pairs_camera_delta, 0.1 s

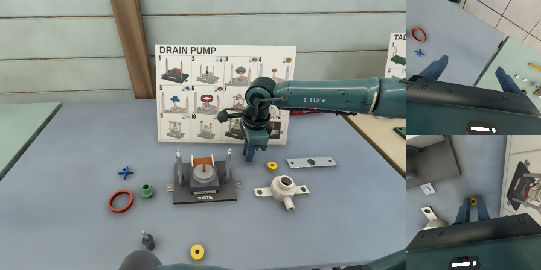R 134 60 595, 0 75 66, -6 -66 75, 17. L -436 63 298, 0 75 67, -96 18 -20, 110. Base. Head -16 42. Camera 1259, 0 -75 -67

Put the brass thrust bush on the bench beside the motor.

R: position x=+0 y=+5 z=+5 rotation rx=+0.2 ry=+0.0 rz=+0.0 grip=-17 | L: position x=+0 y=+0 z=+0 | base forward=+0 left=+0 turn_left=+0.0
